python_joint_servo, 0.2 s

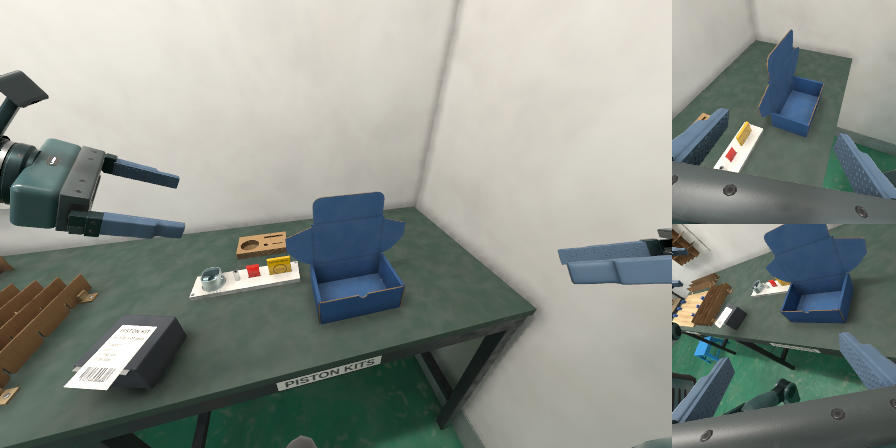R joints -17 58 71 134 -57 91 12, 281 -314 329, 54 67 -52, 56 -74 -37, 110. L joints 53 51 -9 119 -82 84 -19, 435 186 363, 43 -75 -50, -90 -37 -22, 110. Torso joints 402. Base. Head -7 31. Camera 120 -11 502, 85 -11 -52, -13 -99 0
right.servo_j([-0.291, 1.013, 1.240, 2.337, -0.990, 1.585, 0.203])
right.gripper.move(0.110)
left.servo_j([0.928, 0.890, -0.159, 2.076, -1.424, 1.472, -0.339])
left.gripper.move(0.110)
torso.move(0.402)
base.move(0.000, 0.000, 0.000)
head.move(-0.127, 0.547)

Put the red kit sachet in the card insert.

right.servo_j([-0.290, 1.012, 1.245, 2.340, -0.986, 1.588, 0.206])
left.servo_j([0.926, 0.893, -0.153, 2.081, -1.421, 1.472, -0.336])
base.move(0.038, -0.004, -0.055)
